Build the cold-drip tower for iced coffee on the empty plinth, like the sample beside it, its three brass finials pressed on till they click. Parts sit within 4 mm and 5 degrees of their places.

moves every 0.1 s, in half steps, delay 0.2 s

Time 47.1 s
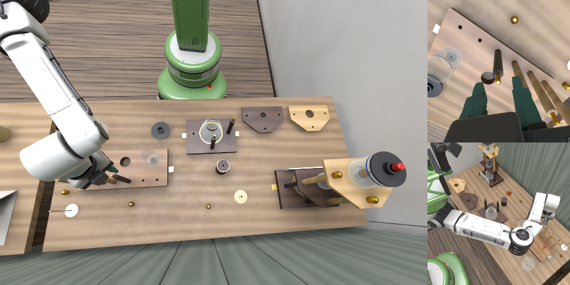C571 R427656273500600500434500425036e401576352

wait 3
R503520501
R503542501
R501564502
R499570503500498500464
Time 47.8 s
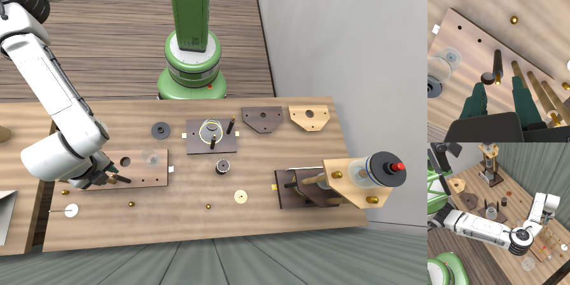C571 R427657273500600500434500425036e401577352

R501562502e512532492
R500544500
R500520500
hold
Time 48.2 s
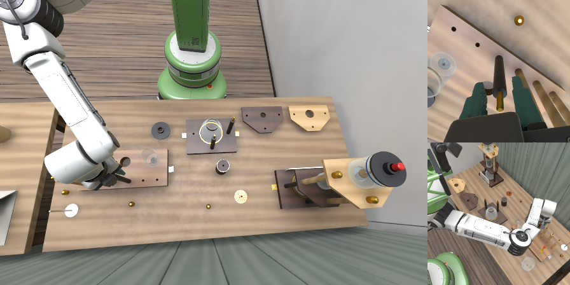C571 R427671273501600500434500425036e403585351

R500500500
hold
hold
R500476500
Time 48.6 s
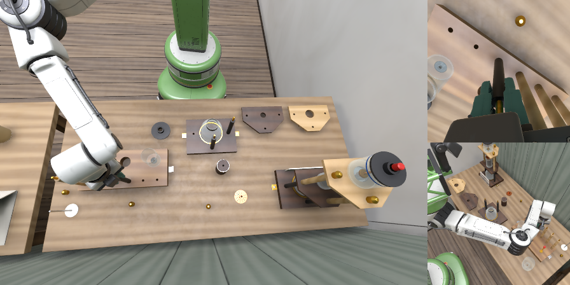C571 R427674273500600500434500425017e404587351

R500450500
R500420500
R500402500e487440501
R500388500e488432503
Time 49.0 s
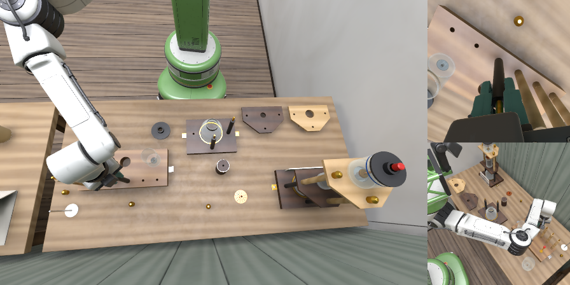C571 R427669273500600500434500425017e403584352

R500388500e490434507
R500406500e493446504
R501432502e498460501
R501464502
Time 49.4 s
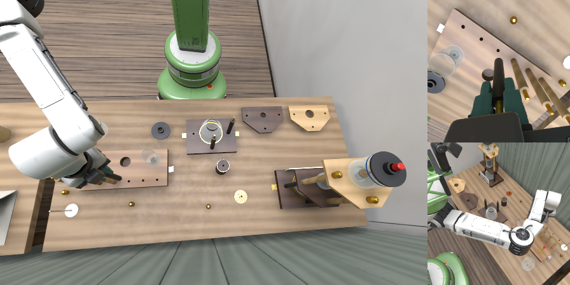C571 R427647273500600499434500425017e400571353

R500488500
hold
hold
hold
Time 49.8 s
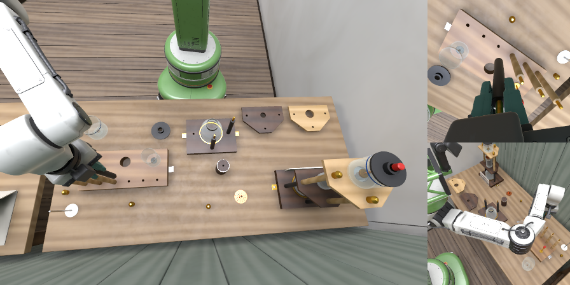C571 R427638273500600500434500425017e399566354

B498501500
B491504500
B482508500
B473512500
B465516500
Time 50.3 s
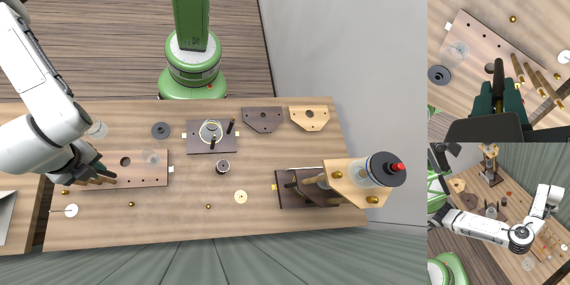C571 R428638274501600500434500425017e400566355

B458520500
B451523500
B446525500
B442526500
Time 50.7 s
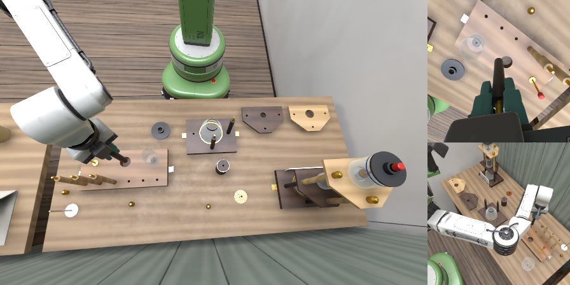C571 R436638289501600500434500425017e408566369

B440527500
B439528500
B439528500
B442527500
